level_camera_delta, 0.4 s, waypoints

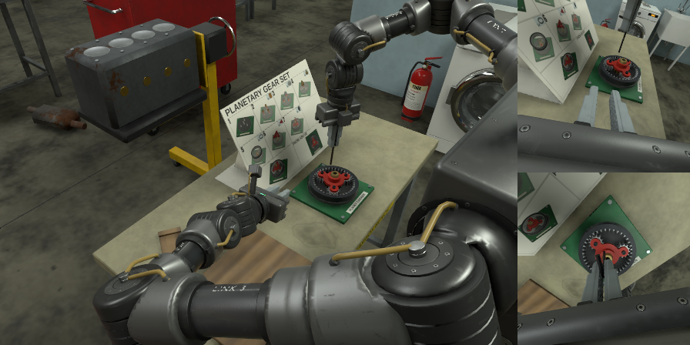R 216 649 916, 0 100 -1, 92 0 39, 5. L 61 678 736, 49 38 79, 85 0 -53, 19. Base. Camera 821, 1 64 77, 100 -1 0

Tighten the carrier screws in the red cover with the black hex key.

R481512502501501501496 L500500500500500500500 B500500500
